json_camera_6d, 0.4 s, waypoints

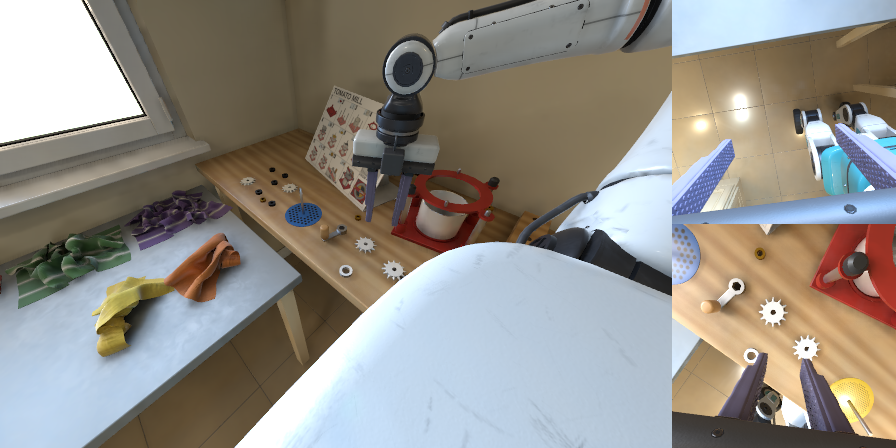R 96 -16 467, 1 73 68, 97 16 -18, 42. L -323 214 0, 0 73 68, 70 -49 52, 128. Base. Head -46 43. Camera 465, 0 -73 -68
{"right": {"position": [0.096, -0.016, 0.467], "rotation": [0.245, -0.660, 0.710, 0.970, 0.163, -0.183], "gripper": 0.042}, "left": {"position": [-0.323, 0.214, 0.000], "rotation": [-0.716, -0.476, 0.511, 0.698, -0.489, 0.523], "gripper": 0.128}, "base": [0.000, 0.000, 0.000], "head": [-0.798, 0.751]}

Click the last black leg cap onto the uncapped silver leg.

{"right": {"position": [0.097, -0.016, 0.467], "rotation": [0.250, -0.667, 0.702, 0.968, 0.173, -0.181], "gripper": 0.042}, "left": {"position": [-0.322, 0.215, 0.000], "rotation": [-0.716, -0.477, 0.510, 0.698, -0.489, 0.523], "gripper": 0.128}, "base": [-0.063, 0.000, -0.001], "head": [-0.797, 0.750]}
